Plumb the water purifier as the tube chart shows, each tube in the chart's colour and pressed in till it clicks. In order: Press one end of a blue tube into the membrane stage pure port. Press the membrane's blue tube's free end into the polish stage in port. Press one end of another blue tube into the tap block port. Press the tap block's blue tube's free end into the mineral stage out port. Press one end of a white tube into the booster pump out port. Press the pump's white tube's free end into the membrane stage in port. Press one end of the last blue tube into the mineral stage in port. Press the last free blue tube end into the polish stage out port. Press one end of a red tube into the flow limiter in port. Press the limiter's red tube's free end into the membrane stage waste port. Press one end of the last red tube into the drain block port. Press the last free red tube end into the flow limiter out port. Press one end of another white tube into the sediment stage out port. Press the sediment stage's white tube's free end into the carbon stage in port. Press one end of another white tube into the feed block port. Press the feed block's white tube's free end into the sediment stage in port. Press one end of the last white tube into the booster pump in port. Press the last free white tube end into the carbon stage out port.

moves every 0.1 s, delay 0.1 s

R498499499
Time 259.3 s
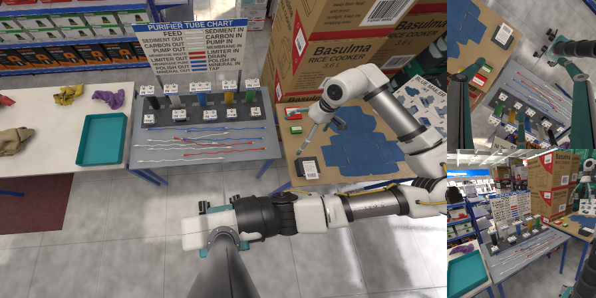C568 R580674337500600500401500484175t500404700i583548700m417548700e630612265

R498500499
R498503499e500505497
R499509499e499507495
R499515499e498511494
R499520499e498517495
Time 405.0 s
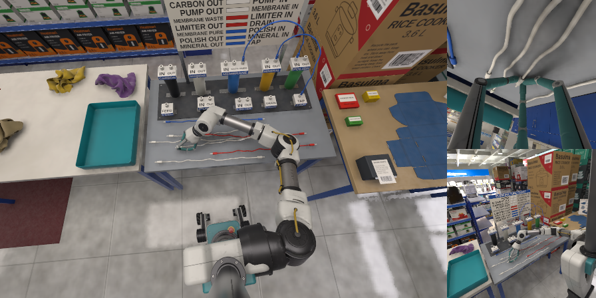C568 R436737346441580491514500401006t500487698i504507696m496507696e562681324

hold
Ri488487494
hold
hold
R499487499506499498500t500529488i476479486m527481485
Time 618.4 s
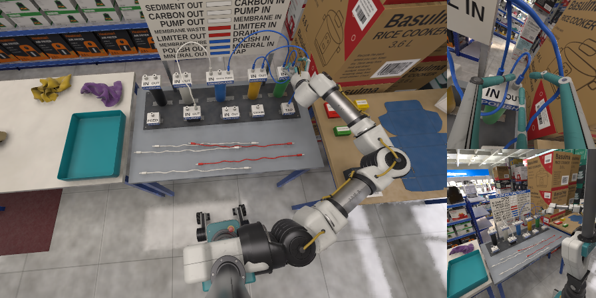C568 R588680435510536593599504488038t500478700i524513700m477513700e623639291

R494483439493503509500i496498499m502499499
R493485436489505513500m507499499
R493488436487507515500i497499499
R492490437486508516500i498500500m505499500
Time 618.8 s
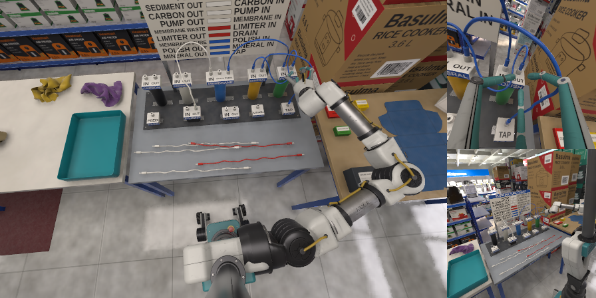C568 R586676416509544589598514483034t500478700i520511699m477512700e630640279

R490492438485509517500
R485494440485510517500
R477498446484511516500i501500500
R468502452484511515500i501500500
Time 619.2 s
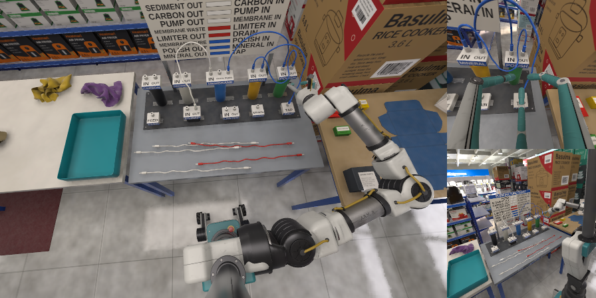C568 R582675396508559580591528470031t500478700i519511699m481511700e634641271

R460507458484512515500
R452511463485513514500
R446514467485513513500
R443515469485514513500
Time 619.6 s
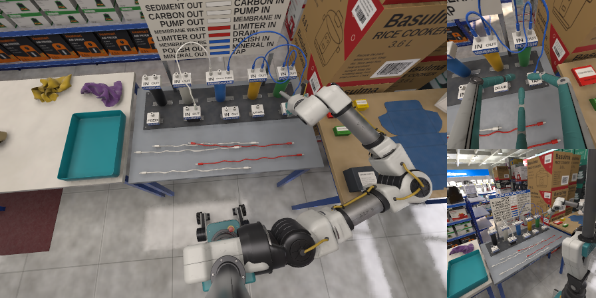C568 R569678382507573568580537452032t500478700i520511700m481511700e632639275

R442515469484514512500
R443515469484514512500
R443515470484515511500
R443516470485515510500
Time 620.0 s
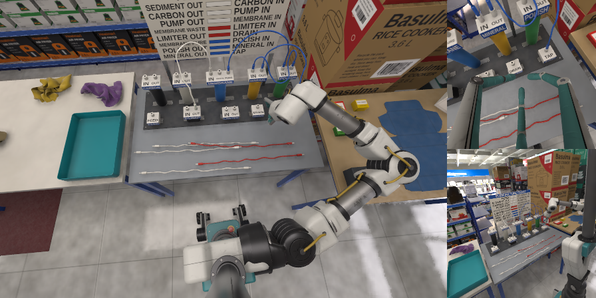C568 R551685371505585553565537434032t500478700i520511700m481511700e625635288

R443517470485516509500
R442517470484516509500
R443516470484517508500
R443516470484517507500e461473529
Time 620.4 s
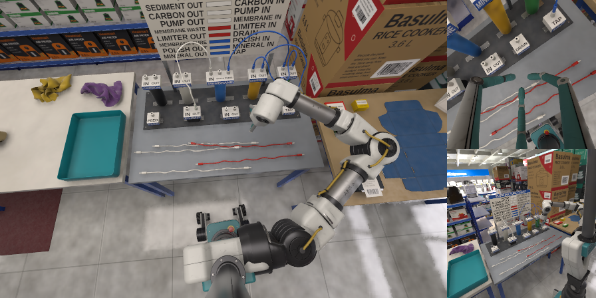C568 R532691360504593536548530418032t500478700i520511700m481511700e613633302

R443517470485517506500
R443516470485517506500
R443517470484518505500
R444518470484518505500
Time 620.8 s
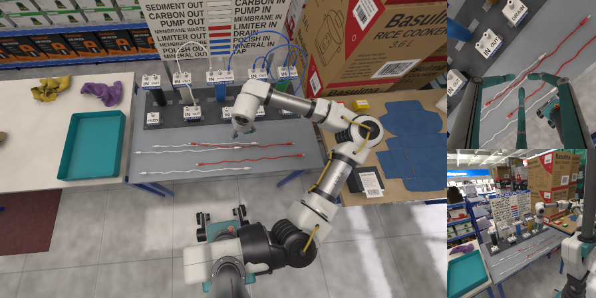C568 R513697349503598519529517406032t500478700i520511700m481511700e599625312

R448516472485516504500
R456513476488513503500e467508518
R468509483491510502500
R482505490
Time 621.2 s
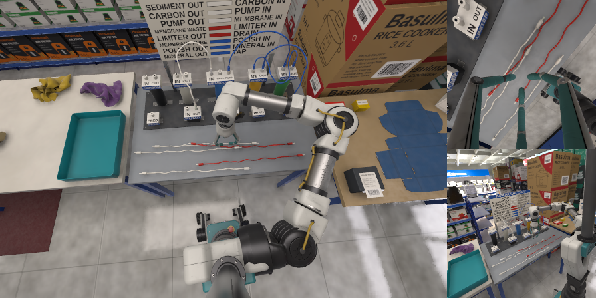C568 R497702339501600502511502401032t500478700i520511700m481511700e585628321

hold
hold
hold
B500501500
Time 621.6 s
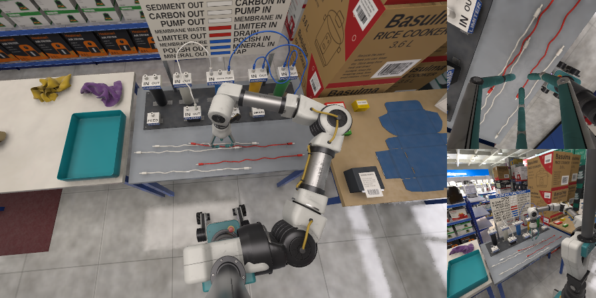C568 R494703338500600499507499400032t500478700i520511700m481511700e581628323

B497508500
B493521500
B489536500
B486548500
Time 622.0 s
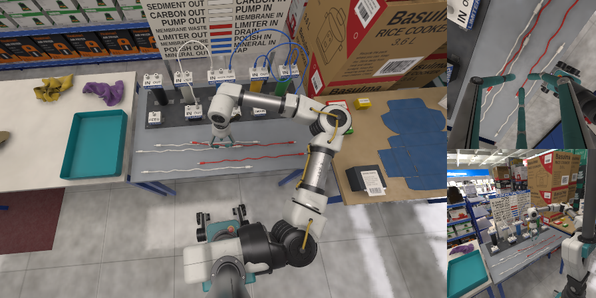C569 R492704337499600499507499400032t500478700i520511700m481511700e578628323

B484555500
B483556500
B483551501
B486542501
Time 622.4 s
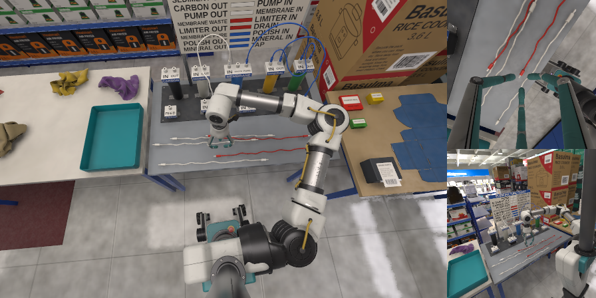C568 R493703337500600499507499400032t500478700i520511700m481511700e582628325

B490531500
B494517500
hold
hold
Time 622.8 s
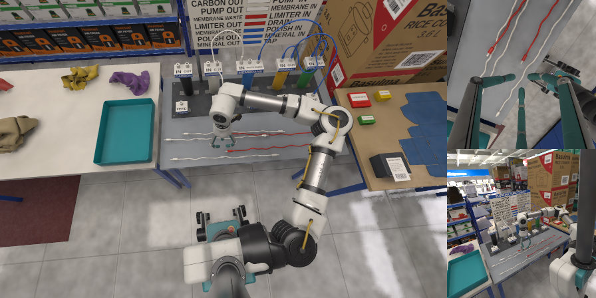C568 R497703338501600500507500400032t500478700i520511700m481511700e586629323

hold
hold
hold
hold
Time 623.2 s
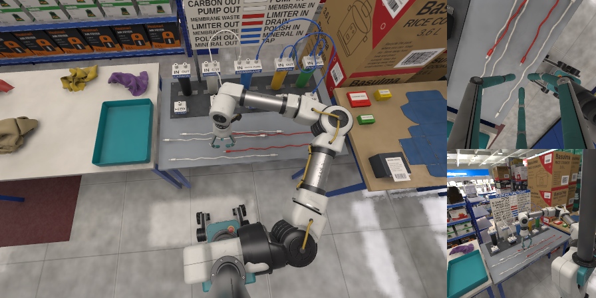C568 R495704338500600499507499400032t500478700i520511700m481511700e582628322

hold
hold
hold
hold
R504515500
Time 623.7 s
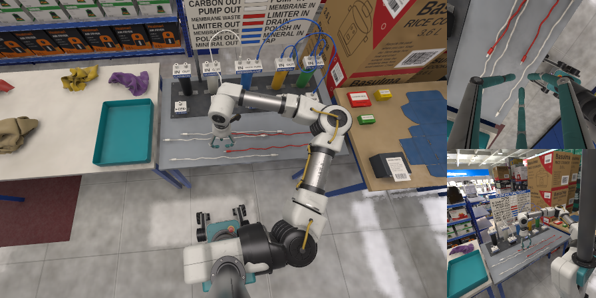C568 R494703338500600499507499400032t500478700i520511700m481511700e582628323

R509532501
R514549502500499500500
R517556502
R518559502501498500500
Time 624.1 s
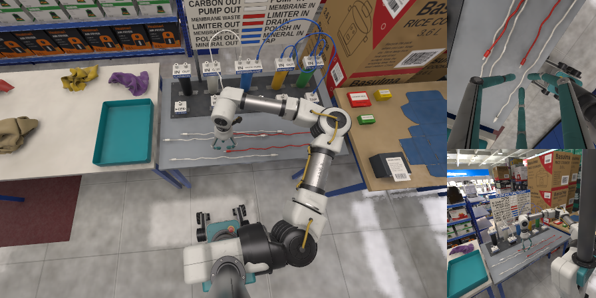C568 R497712338500600499508499400032t500478700i520511700m481511700e584633323

R517558502e512527497
R512551501
R506540500
R502524499
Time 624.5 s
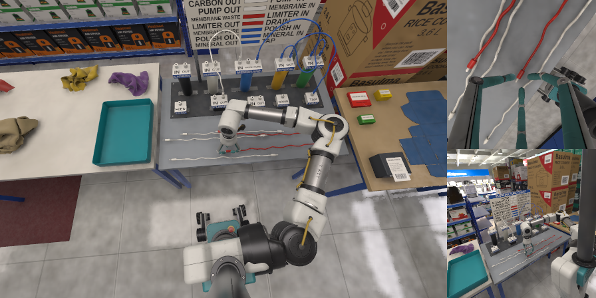C568 R502731339500600500509500400032t500478700i520511700m481511700e588642322

R500511499
hold
hold
Rt500503500i498499500m502498500
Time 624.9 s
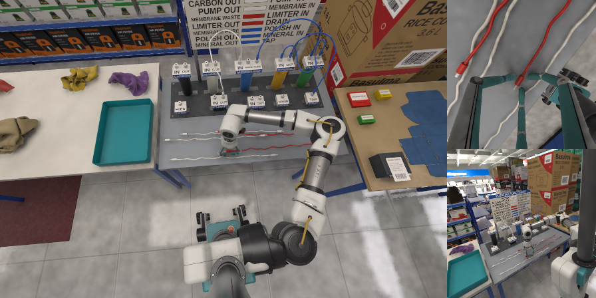C568 R503737340500600500509500400032t500478700i520511699m481511700e588645322

Rt500505500i496498500m504497500
Rt500505500
Rt500505500i496498500m504497500
Rt500505500i496498500m504497500
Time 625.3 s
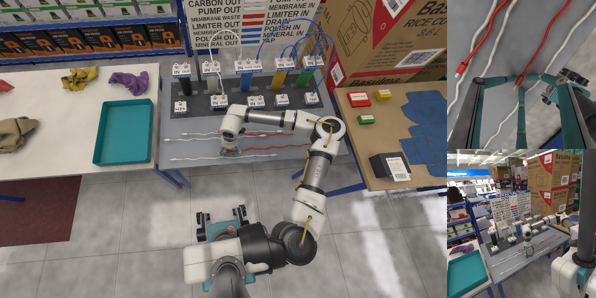C568 R503737340500600500509500400025t500482699i517510699m484510699e588645322

Rt500505500i496498500m504497500
Rt500501500i496498500m504497500
Rt500504498i495497498m505497498
Rt500511496i487492495m514492495
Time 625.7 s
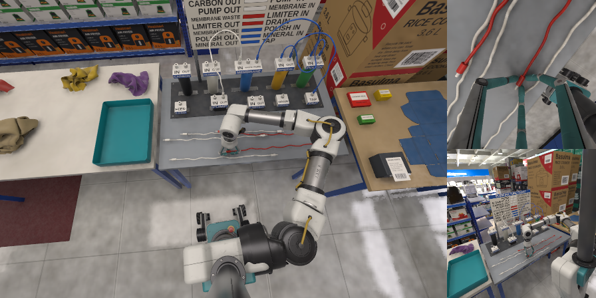C568 R503737340500600500509500400019t500485700i514508700m486508700e588645322

Rt500519493i480488491m522487490
R500500499500501500500t500520493i482487492m522485490
R500499499500507501500t500522492i488487494m513485493
R500498499500513502500t500520493i489486495m509486495
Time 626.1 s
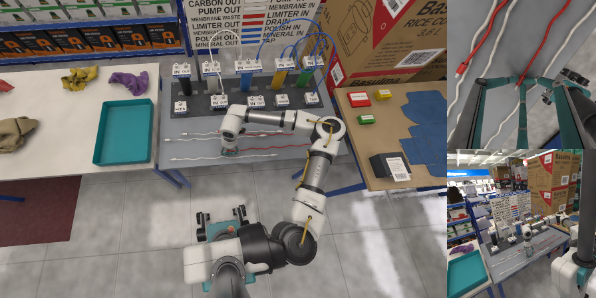C568 R503737340499600500509500400007t500487699i505507697m496507696e588645322

R500498501500518504500i490486494m509485494
R500497503500520507500i490485494m509484494
R500497506501519509500i491484494m508483494
R501498507502518511500
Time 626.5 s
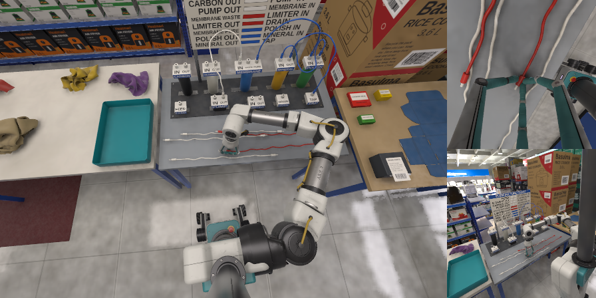C568 R503737340494600501489500401006t500486699i505506697m495506697e591646320

R501499507503516513500
R502500506504515515500i485489492m515488492
R502500504504513516500
R502501503505511516500
